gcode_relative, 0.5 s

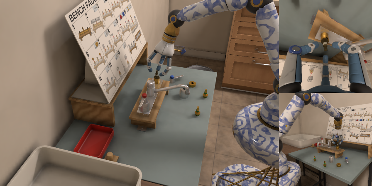R 582 -151 143, 29 20 -94, 11 96 24, 43, tips 0 -30 146, 26 15 146, -26 15 146. Base. Camera 463 954 871, 14 -78 -61, -99 -17 -2

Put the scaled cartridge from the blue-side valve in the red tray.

G91 G1 X-1.4 Y0.1 Z-2.2 A0.0 B0.1 C-0.1 S35.2
M100 (thumb) 0.0 4.1 0.0
M100 (index) -4.1 -2.1 0.1
M100 (middle) 3.5 -1.3 0.1
